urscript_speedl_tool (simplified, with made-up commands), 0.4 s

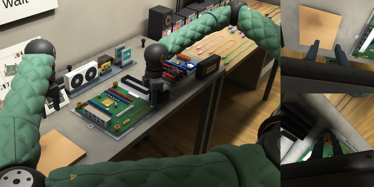R 77 773 1068, 0 100 0, 25 0 -97, 22. L -273 648 818, 0 100 0, 65 -1 76, 42. Camera 823, 2 57 82, 100 -3 0

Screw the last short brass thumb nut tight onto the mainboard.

right: speedl(in_tool([0.003, -0.004, 0.003, 0.01, -0.02, -0.02]), a=5)
right: rq_move(255)
left: speedl(in_tool([0.000, 0.000, 0.000, 0.00, 0.00, 0.00]), a=5)
left: rq_move(157)
